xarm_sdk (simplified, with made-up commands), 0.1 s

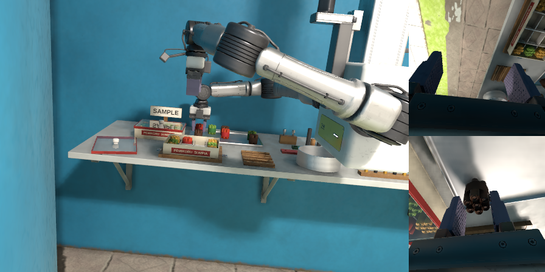R 506 -526 57, 0 0 -100, -100 1 0, 38. L 513 -71 286, 0 0 -100, 0 -100 0, 94. Base. Camera 443 997 407, 2 -97 -24, -100 -4 8
right.set_servo_cartesian([506.3, -525.9, 57.5, -180.0, -0.2, -90.5])
right.set_gripper_position(345)
left.set_servo_cartesian([512.9, -71.0, 286.4, 180.0, 0.0, 0.0])
left.set_gripper_position(850)
base.move(0.0, 0.0, 0.0)

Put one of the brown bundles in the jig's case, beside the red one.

right.set_servo_cartesian([506.2, -525.9, 75.5, -180.0, -0.2, -90.5])
right.set_gripper_position(329)
base.move(-0.1, 0.0, 0.0)
